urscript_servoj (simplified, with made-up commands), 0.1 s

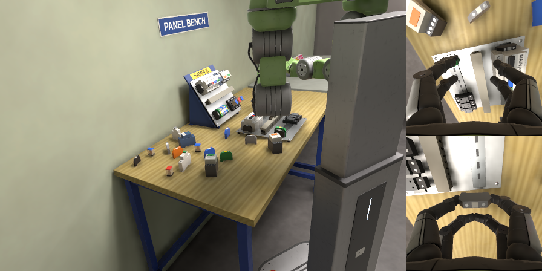R joints 5 22 49 30 136 126 105, 622 -245 101, 0 0 -100, 90 44 0, 48, tips 18 -31 146, 18 34 146, -18 5 139, -18 -5 139. L joints -36 -21 85 45 53 -139 -74, 414 -40 120, 0 0 -100, 96 29 0, 68, tips 18 42 146, 18 -42 147, -18 -41 146, -18 42 147. Torso joints 802. Base. Camera -576 737 614, 83 -36 -42, -44 -89 -10
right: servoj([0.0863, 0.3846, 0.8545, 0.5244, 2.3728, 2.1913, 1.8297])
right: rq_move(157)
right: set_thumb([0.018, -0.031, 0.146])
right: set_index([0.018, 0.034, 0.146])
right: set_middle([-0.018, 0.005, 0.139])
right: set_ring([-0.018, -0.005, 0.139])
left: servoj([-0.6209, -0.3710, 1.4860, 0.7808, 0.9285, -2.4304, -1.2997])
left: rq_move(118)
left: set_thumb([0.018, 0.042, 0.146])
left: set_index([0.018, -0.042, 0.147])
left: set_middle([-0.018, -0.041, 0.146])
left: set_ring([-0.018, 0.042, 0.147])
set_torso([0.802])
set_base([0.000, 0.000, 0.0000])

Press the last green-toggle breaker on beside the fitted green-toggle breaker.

right: servoj([0.0741, 0.3004, 0.9316, 0.5587, 2.3441, 2.2377, 1.8084])
right: rq_move(187)
right: set_thumb([0.018, 0.016, 0.120])
right: set_index([0.018, -0.031, 0.104])
right: set_middle([-0.018, -0.028, 0.115])
right: set_ring([-0.018, 0.027, 0.114])
left: servoj([-0.5422, -0.4453, 1.5306, 0.8149, 0.9369, -2.4420, -1.2312])
left: rq_move(106)
left: set_thumb([0.018, 0.045, 0.146])
left: set_index([0.018, -0.045, 0.147])
left: set_middle([-0.018, -0.044, 0.146])
left: set_ring([-0.018, 0.045, 0.147])
set_torso([0.801])
set_base([0.000, 0.000, 0.0003])
